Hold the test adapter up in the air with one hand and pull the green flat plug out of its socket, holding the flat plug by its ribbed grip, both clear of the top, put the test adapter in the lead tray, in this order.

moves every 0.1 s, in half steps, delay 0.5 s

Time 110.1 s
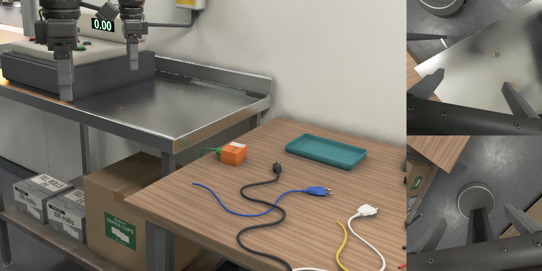C522 R442564458500600500523500403110e468480402 L452582587500600500477500597110e394500599

hold
B505500500
B517500500
B533500500
B546500500
B553500500
B553500500
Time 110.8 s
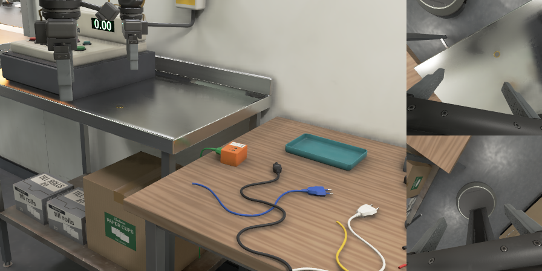C522 R442564458500600500523500403110e468480402 L452582587500600500477500597110e394500599

B546500500
B532500500
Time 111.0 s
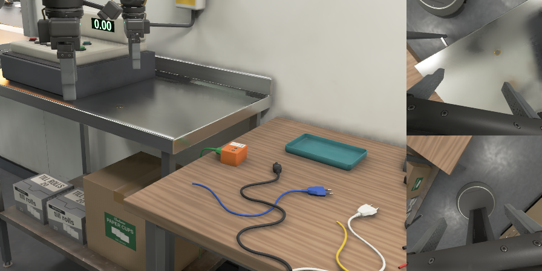C522 R444564459501600500523500403110e470480403 L455582588501600500477500597110e396500600

B515500500
hold
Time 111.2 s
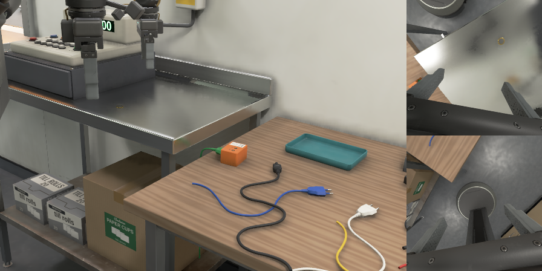C522 R456564461500600500523500403110e479480405 L466582590500600500477500597110e405500602

hold
hold
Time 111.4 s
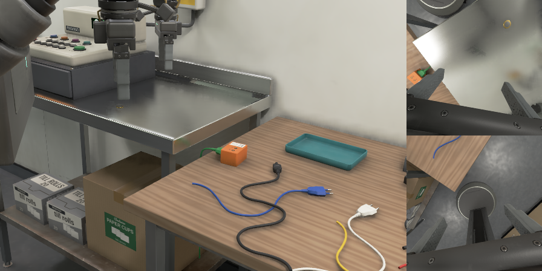C522 R468565464500600500523500403110e490480408 L478583593500600500477500597110e416500605

hold
hold
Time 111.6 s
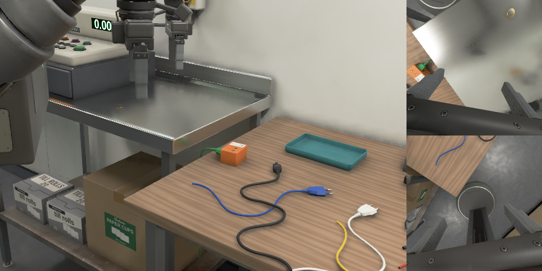C522 R473565465500600500523500403110e498480409 L484583595500600500477500597110e424500606

R512506527514506499460 L520512480500508502490
R519510555528512500460 L536522457500518504500
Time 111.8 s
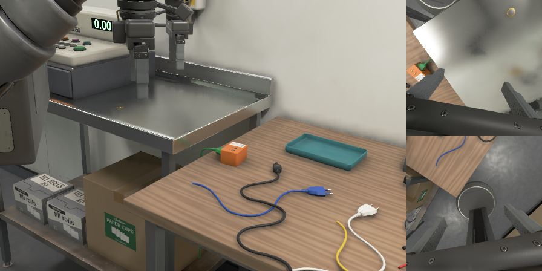C522 R472564465500600500523500403110e499480410 L483582594500600500477500597110e425500607

R529516580542518498460 L557536435501526506500
R540520595550520498460 L570544426501532508500
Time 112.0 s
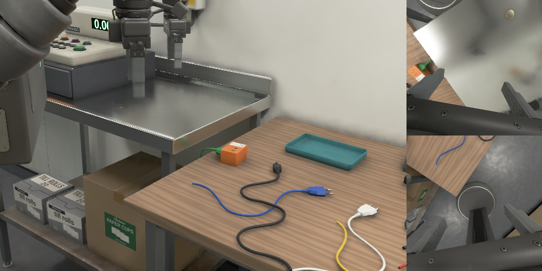C522 R472564465500600500523500403110e498480410 L482582594500600500477500597110e424500606

R545520602556522497460 L576548423501534508500e607506436
R543518605556524497469 L574546423501534508500e606510426
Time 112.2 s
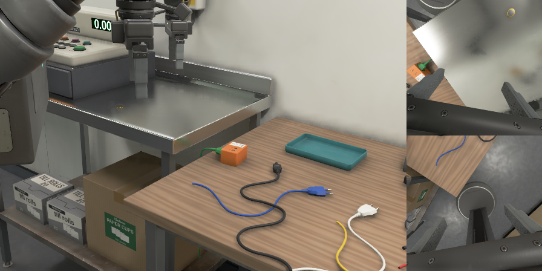C522 R473564466500600501523501403110e498480410 L483583594500600500477500597110e424500607

R541516605556524497500 L571546421501534508500
R541514603556524497500 L571544421501532506500e598540425
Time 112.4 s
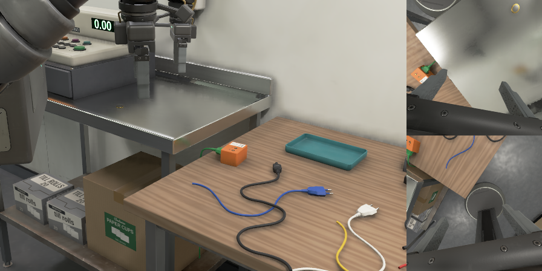C522 R474565472501599512518512402096e501483409 L487585589498600500485500599100e430499604

R543512603558524497500 L573546421501532506500e592544422
R543514603558522497500 L574548423501532508500
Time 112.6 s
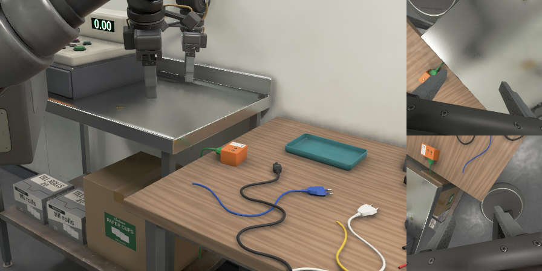C522 R479568482503596529511529405067e504488409 L495590581495600501496499600100e440500599

R543514601558522497500e530622519 L572546423501534508500
R540512595556522497500 L570544426501532506500
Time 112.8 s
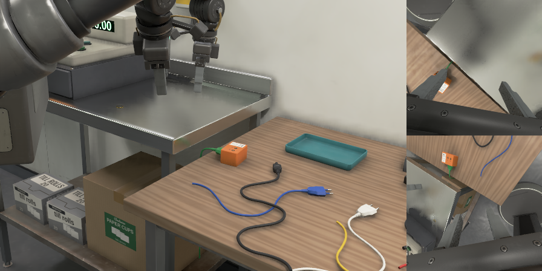C522 R483570493507588546503546411044e508495409 L503595574492600502508499600100e451501592

R535506579546520498500 L559536437502528504500
R529506558536516499500 L544528452502522504500
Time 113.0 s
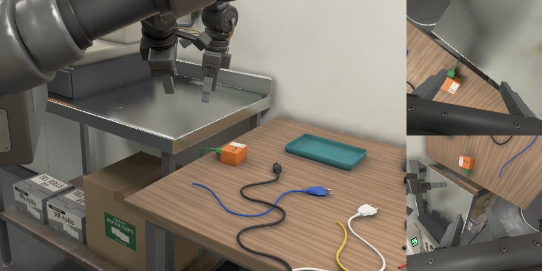C522 R487571503512578561497562422044e512503411 L510599566490599503519499598100e461504584

R517502533522510498500 L526514474500512502500
hold
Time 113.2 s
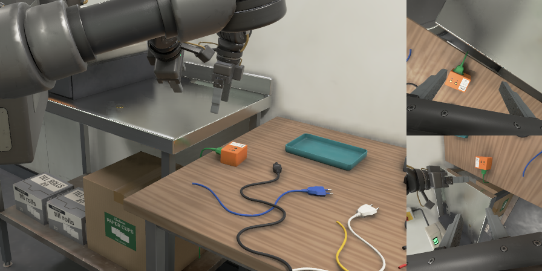C522 R491572514517565574492576435044e515513413 L517604558487599505531500595100e470509575

L500500500
hold
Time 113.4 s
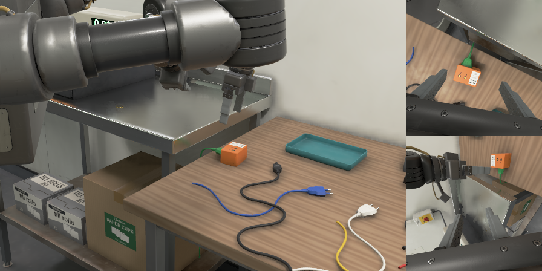C522 R495574523523550583488586451044e518526415 L524609551485599506541500591100e478513564

hold
R502500500 L494528503500500500492
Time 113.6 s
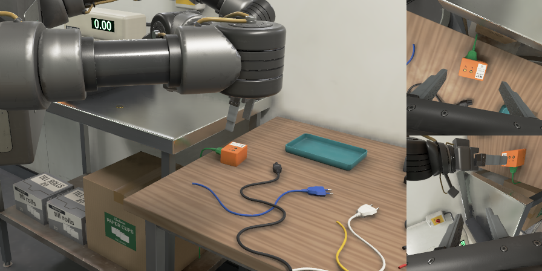C522 R498574528528542587486591461044e519537416 L529611546484598508548500588100e483517555

L488558505e502544522
L483580508
